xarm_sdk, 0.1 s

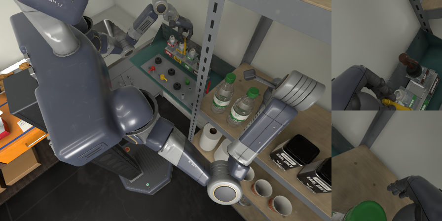R 493 -356 1230, 0 0 -100, 94 34 0, 96, tips 15 -12 123, 21 106 124, 4 106 125, -13 107 122, -28 104 102. L 552 168 1137, 2 0 -100, -93 36 -2, 3, tips 15 -37 125, 24 -54 126, 7 -55 125, -10 -42 56, -22 -42 51. Base. Camera 59 -432 1744, 23 43 -87, 82 -57 -7
right.set_servo_cartesian([493.1, -356.1, 1230.1, -179.8, 0.0, 109.7])
right.set_gripper_position(850)
right.move_thumb(14.9, -12.0, 123.1)
right.move_index(21.1, 105.6, 124.2)
right.move_middle(3.9, 106.3, 125.3)
right.move_ring(-12.6, 106.7, 121.6)
right.move_little(-28.1, 104.4, 102.2)
left.set_servo_cartesian([551.5, 167.6, 1137.0, -179.0, 0.7, -111.1])
left.set_gripper_position(25)
left.move_thumb(15.2, -36.7, 124.5)
left.move_index(23.8, -54.2, 125.8)
left.move_middle(6.5, -54.8, 125.4)
left.move_ring(-9.9, -42.0, 56.1)
left.move_little(-21.6, -41.6, 50.8)
base.move(0.0, 0.0, 0.0)

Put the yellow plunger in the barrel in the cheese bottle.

right.set_servo_cartesian([493.1, -356.0, 1230.0, -179.7, 0.0, 109.6])
left.set_servo_cartesian([573.7, 210.0, 1151.9, -179.0, 0.7, -112.0])
left.set_gripper_position(0)
left.move_thumb(16.1, -48.1, 121.1)
left.move_index(21.9, -46.9, 123.0)
left.move_middle(6.1, -48.8, 122.7)
left.move_ring(-10.0, -42.2, 55.9)
left.move_little(-21.2, -41.7, 50.8)
base.move(0.1, 0.0, 0.0)
